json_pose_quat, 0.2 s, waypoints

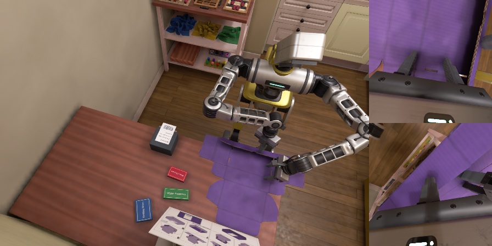R 370 19 910, 26 0 -97, 49 86 13, 0. L 466 73 878, 0 -48 -88, -100 1 0, 60. Base. Camera 985 -155 2059, -48 -19 -86, -33 94 -3
{"right": {"position": [0.370, 0.019, 0.910], "rotation": [0.127, 0.262, 0.956, 0.034], "gripper": 0.000}, "left": {"position": [0.466, 0.073, 0.878], "rotation": [0.174, 0.683, -0.688, 0.175], "gripper": 0.060}, "base": [0.000, 0.000, 0.000]}

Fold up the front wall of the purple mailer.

{"right": {"position": [0.352, 0.019, 0.947], "rotation": [0.119, 0.284, 0.951, 0.035]}, "left": {"position": [0.468, 0.079, 0.884], "rotation": [0.210, 0.692, -0.668, 0.176]}}
